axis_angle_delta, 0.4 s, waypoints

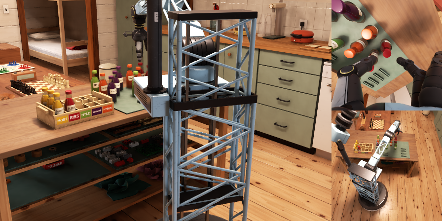R 979 9 1007, 7 -3 -100, 93 -36 8, 55, tips 0 -40 176, 30 123 158, 0 38 178, -30 124 157. Base. Camera -1354 562 1464, 90 -28 -33, -30 -96 0

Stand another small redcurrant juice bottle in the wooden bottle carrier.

position: 0.3 0.1 -3.7; gripper: 2.8; thumb: 0.0 1.5 0.0; index: 0.0 0.1 -0.1; middle: 0.0 -1.4 0.0; ring: 0.0 0.0 0.0
base: 0.0 0.0 0.0
